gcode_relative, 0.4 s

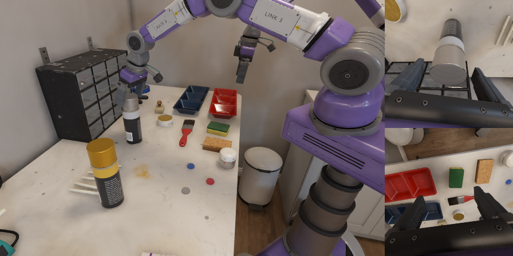R 449 83 1001, 7 8 -99, -73 68 0, 94. L 592 504 939, 30 17 -94, -51 86 0, 94. Camera -179 731 1267, 72 -48 -51, -54 -84 3

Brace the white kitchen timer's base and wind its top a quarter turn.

T1 G91 G1 X-16.9 Y29.7 Z-12.9 A2.0 B-1.7 C20.4 S94.0
T2 G91 G1 X-76.6 Y-13.8 Z15.4 A-6.0 B-8.0 C15.5 S94.0
